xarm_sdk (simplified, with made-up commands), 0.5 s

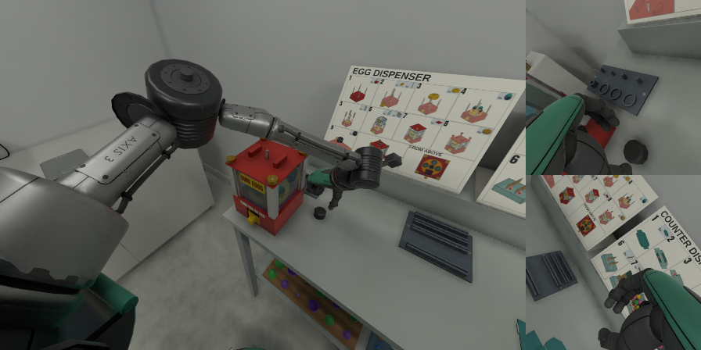R 461 -440 1092, -1 0 -100, 97 26 -1, 26, tips 15 26 124, 24 68 125, 7 68 125, -10 40 66, -21 39 59. L 547 49 883, 0 -1 -100, -70 -71 0, 50, tips 14 -14 125, 23 -79 125, 6 -80 125, -10 -40 66, -21 -39 60. Base. Head 25 34. Camera 133 37 1309, 68 35 -65, 42 -91 -5
right.set_servo_cartesian([460.8, -440.2, 1091.6, -179.5, -0.3, 105.0])
right.set_gripper_position(233)
right.move_thumb(15.1, 26.4, 124.0)
right.move_index(23.7, 67.5, 125.3)
right.move_middle(6.7, 68.0, 124.9)
right.move_ring(-9.7, 40.2, 65.7)
right.move_little(-21.1, 39.1, 59.4)
left.set_servo_cartesian([546.7, 48.5, 882.9, 179.8, -0.4, -44.5])
left.set_gripper_position(446)
left.move_thumb(14.4, -14.3, 124.6)
left.move_index(23.4, -79.4, 125.3)
left.move_middle(6.4, -80.0, 125.3)
left.move_ring(-9.6, -40.2, 65.9)
left.move_little(-20.9, -39.2, 59.6)
base.move(0.0, 0.0, 0.0)
head.move(24.8, 34.3)

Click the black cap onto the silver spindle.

right.set_servo_cartesian([460.8, -439.9, 1091.9, -179.5, -0.3, 105.0])
right.move_thumb(14.9, 26.3, 124.0)
right.move_index(23.7, 67.2, 125.3)
right.move_middle(6.7, 68.1, 124.9)
right.move_ring(-9.8, 40.4, 65.5)
right.move_little(-20.9, 39.0, 59.5)
left.set_servo_cartesian([546.8, 48.7, 859.8, 179.8, -0.6, -44.5])
left.set_gripper_position(448)
left.move_thumb(14.5, -14.1, 124.7)
left.move_index(23.4, -79.6, 125.3)
left.move_middle(6.4, -79.5, 125.2)
left.move_ring(-9.7, -40.1, 65.5)
left.move_little(-21.5, -39.3, 59.0)
base.move(0.2, 0.0, 0.0)
head.move(24.7, 34.3)
